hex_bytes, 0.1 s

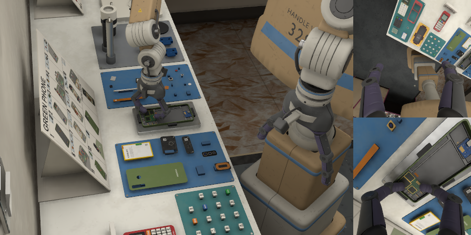R -18 1077 1125, 0 100 0, 86 0 -51, 28, tips 0 -23 130, 0 22 131. L 259 679 619, 0 100 0, -69 0 72, 126, tips 0 75 146, 0 -74 147. Base. Camera 1096, 4 69 72, 100 -6 0

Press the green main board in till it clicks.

7FC8167E4800800800DAE800800800800800800800800800800800800000800800800800800800800800800
